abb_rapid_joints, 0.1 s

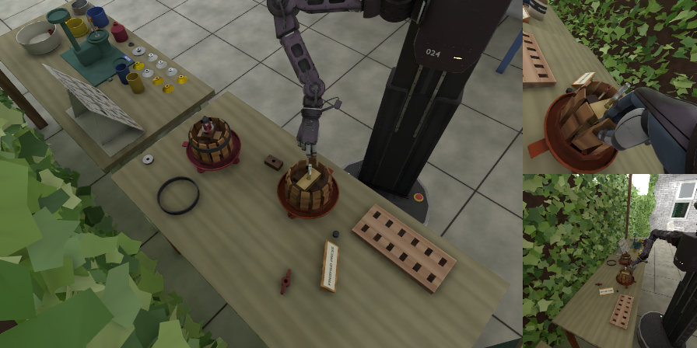R joints 67 83 -120 124 -18 -31 103, 365 -272 174, 15 11 -98, 97 18 17, 4, tips 13 31 104, 20 47 105, 5 47 105, -9 36 47, -18 35 43. Torso joints 818. Base. Camera 1018 -85 1082, -47 -28 -83, -42 91 -7
MoveAbsJ [67.1,82.7,-120.2,124.0,-18.1,-31.0,103.2], vmax, fine, tool0;
g_MoveTo 3.5;
Set_thumb [12.5,31.1,104.3];
Set_index [20.3,47.5,105.1];
Set_middle [5.3,47.0,105.4];
Set_ring [-8.9,35.7,47.2];
Set_little [-18.5,35.4,43.0];
Set_torso [818.5];
Set_base [0.0,0.0,0.0];

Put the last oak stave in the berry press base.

MoveAbsJ [67.3,82.4,-120.3,123.7,-17.7,-30.8,102.7], vmax, fine, tool0;
g_MoveTo 0.0;
Set_thumb [14.6,46.5,99.0];
Set_index [18.9,40.9,102.8];
Set_middle [4.7,39.8,102.1];
Set_ring [-8.6,35.5,47.3];
Set_little [-18.1,35.5,43.1];
